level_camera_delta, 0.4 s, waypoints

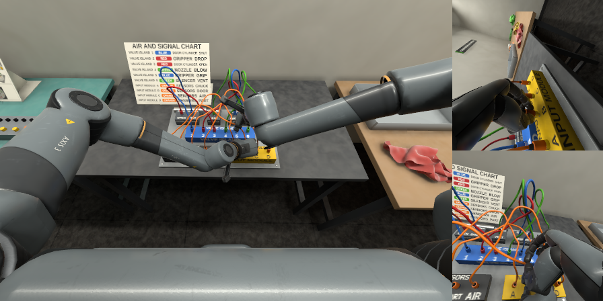R 40 494 426, -36 93 3, 39 12 91, 0, tips 17 37 107, 24 51 109, 6 45 63, -14 42 56. L 79 625 406, -5 80 60, -98 6 -17, 4, tips 16 -39 123, 25 -61 125, 6 -59 124, -13 -54 121. Base. Head 0 57. Camera 713, 0 84 54, 100 0 0

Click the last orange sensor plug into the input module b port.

R500500500t501506498i499494496m500500500r500500500 L500500500500500500501t500501500i500499500m500499500r500499500 B500500500
